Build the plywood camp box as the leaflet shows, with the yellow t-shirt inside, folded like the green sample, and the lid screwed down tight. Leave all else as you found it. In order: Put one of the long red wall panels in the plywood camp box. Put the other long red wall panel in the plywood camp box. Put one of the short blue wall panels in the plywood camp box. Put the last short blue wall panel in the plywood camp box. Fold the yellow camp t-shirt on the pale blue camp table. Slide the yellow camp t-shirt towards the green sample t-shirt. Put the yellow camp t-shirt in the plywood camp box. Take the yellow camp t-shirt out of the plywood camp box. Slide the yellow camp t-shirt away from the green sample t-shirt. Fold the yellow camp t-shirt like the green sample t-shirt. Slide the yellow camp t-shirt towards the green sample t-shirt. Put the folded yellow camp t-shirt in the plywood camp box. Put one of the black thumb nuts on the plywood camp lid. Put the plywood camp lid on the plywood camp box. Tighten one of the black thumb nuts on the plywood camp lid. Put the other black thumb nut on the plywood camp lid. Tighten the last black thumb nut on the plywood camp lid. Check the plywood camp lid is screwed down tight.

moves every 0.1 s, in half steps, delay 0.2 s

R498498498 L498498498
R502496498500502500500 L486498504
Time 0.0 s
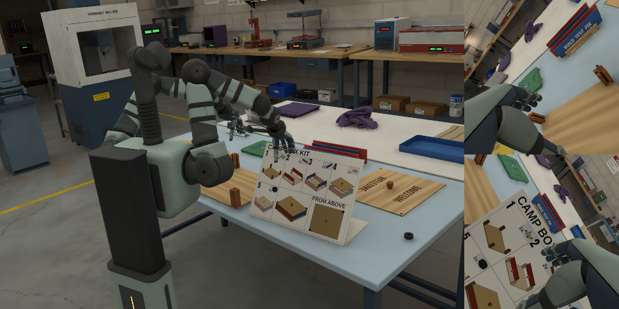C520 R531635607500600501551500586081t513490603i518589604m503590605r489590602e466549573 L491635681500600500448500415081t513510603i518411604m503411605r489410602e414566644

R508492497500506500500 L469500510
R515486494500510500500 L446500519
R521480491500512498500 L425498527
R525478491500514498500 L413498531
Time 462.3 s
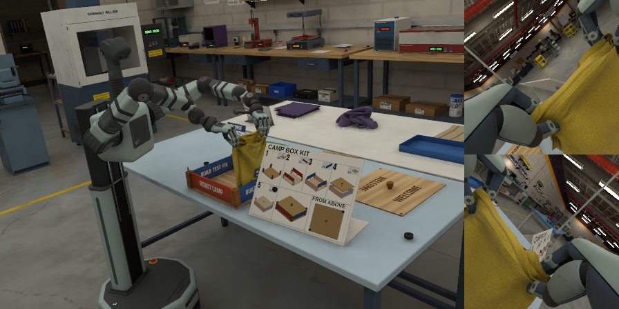C520 R490638661542590491577460451001t509527604i518539604m504542607r489540603e403570647 L518638685503591458462540583000t517471604i518457606m504466602r490462602e455595774

hold
R498502496500500498500 L498502498498500498500
R499506494497502494500 L502506496494500497500
R503510492495502491500 L505510491490500497500
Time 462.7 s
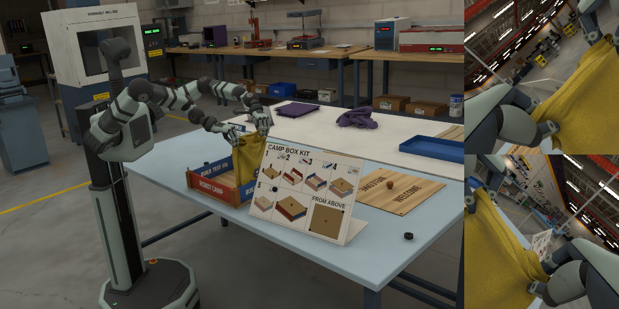C520 R490638661542590491577459451001t509527604i518539604m504542607r489540603e403570647 L518638685503591458462540583000t517471604i518457606m504466602r490462602e455595774

R507514491495502489500 L507512491487498495500
R507516491495502489500 L507514491487498495500
R505514489493502489500 L505514489487498495500
R503512490493502489500 L503514490487498495500
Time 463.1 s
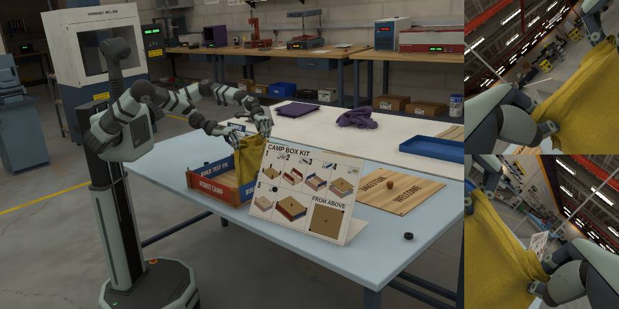C520 R492641659548587487573453451001t509527604i518539605m504542607r489540603e405572648 L520641683505587451463548580000t517470604i518457606m504466602r490462602e457599775

R503516492495502489500 L503516492487498495500
R503520494497502490500 L503520494491500495500
R501524494497500492500e518528502 L503524496494500497500
R500528496498500496500e518528500 L500526496496500498500
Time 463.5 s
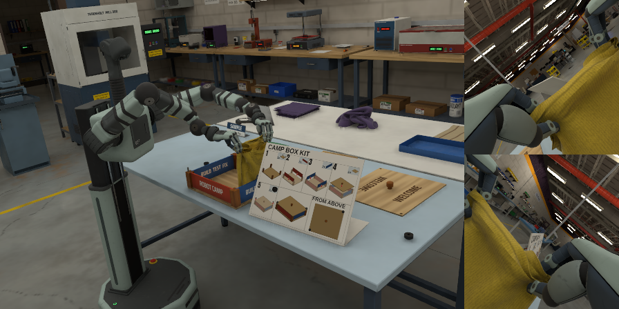C520 R493644657554582483568445452001t509527604i518539605m504542607r489540603e408575651 L521644681509582443463556575000t517470604i518457606m504466602r490462602e458605775

R496528498 L496528498498498498500
R491524507 L489524505
R484522514 L484522514500500500500
R480516519 L480514519
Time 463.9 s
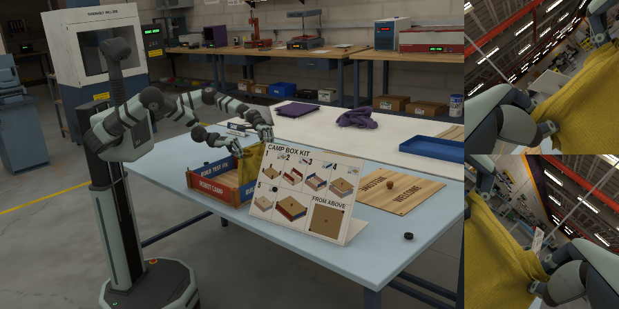C520 R494650657556581481567443453001t509527604i518539605m504542607r489540603e411580652 L522650681510580441464558573000t517470604i518456606m504466602r490462602e459610775

R478512521500500502500 L478512521502500502500
R478510521502500502500 L478510521504500502500
R476510521502500502500 L476510521
R478512521502500502500 L478510521504502500500
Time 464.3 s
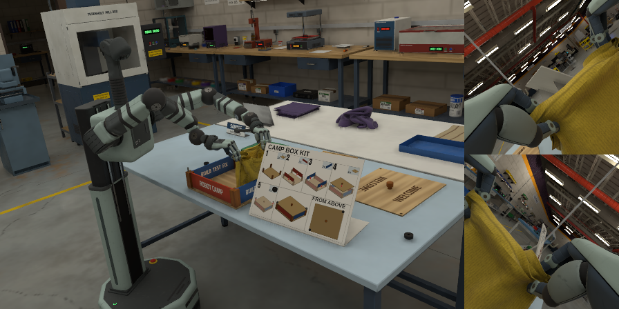C520 R490654661555581481568443453001t509527604i518539605m504542607r489540603e413582655 L518654685509581442463557573000t517470604i518456606m504466602r490462602e458610779

R478512521502500504500 L478512521504502502500e494508521
R480514519502498504500 L480514519504502502500e494508519
R480514519502498504500 L480514519504500502500
R480516519503500506500 L480514519506500501500
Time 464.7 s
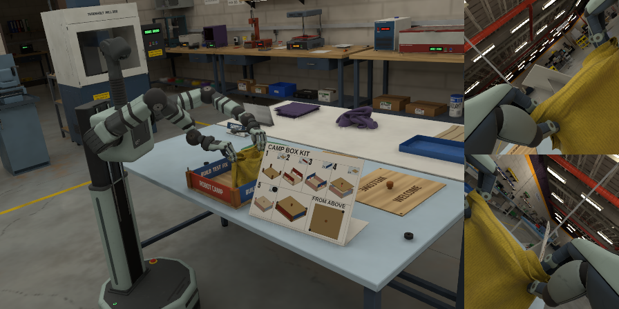C520 R486657666554583483569446452001t509527604i518539605m504542607r489540603e414583658 L514657690508582444464555575000t517470604i518457606m504466602r490462602e456610784

R480516519503500506500 L480516519506502503500
R480516519502498504500 L480516519506502503500
R480516519502498504500 L480514519
R480516519503500506500 L482514518504500502500
